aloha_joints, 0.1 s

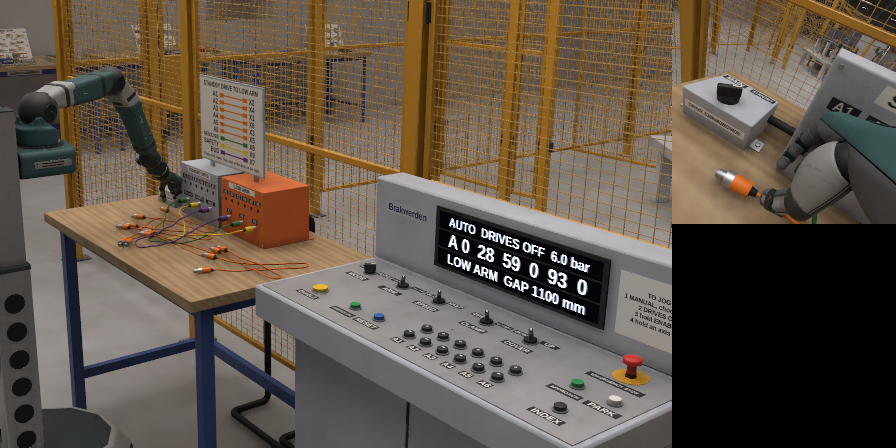R joints -26 75 78 -18 29, 656 327 919, 4 34 -94, 100 6 6, 16, tips 15 25 124, 15 69 126, 7 43 74. Torso joints 867. Base. Camera -905 -2778 1824, 58 76 -28, 80 -60 2
[-0.459, 1.310, 1.364, -0.309, 0.506, 0.17, 0.015, 0.025, 0.124, 0.015, 0.069, 0.126, 0.007, 0.043, 0.074, 0.867, 0.000, 0.000, 0.000]

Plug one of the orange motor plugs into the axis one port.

[-0.455, 1.313, 1.360, -0.313, 0.510, 0.17, 0.015, 0.024, 0.124, 0.015, 0.069, 0.125, 0.007, 0.043, 0.074, 0.867, 0.000, 0.000, 0.000]
